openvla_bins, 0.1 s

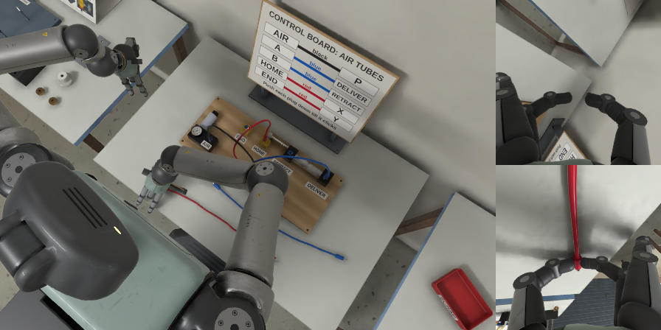R -324 67 1215, -37 22 90, -33 87 -35, 6, tips 0 -14 129, 23 89 140, 0 10 130, -23 79 145. L -346 -328 1092, 8 -29 95, 3 -95 -30, 18, tips 0 19 129, 23 -100 131, 0 -16 130, -23 -102 129. Base. Camera 1182, -1 -30 -95

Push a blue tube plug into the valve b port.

128 128 128 128 128 128 0 128 127 129 128 128 128 128 130 130 128 128 128 128 128 128 128 128 128 36 128 128 128 128 128 128 128 128 128 128 128 128 128 128 128
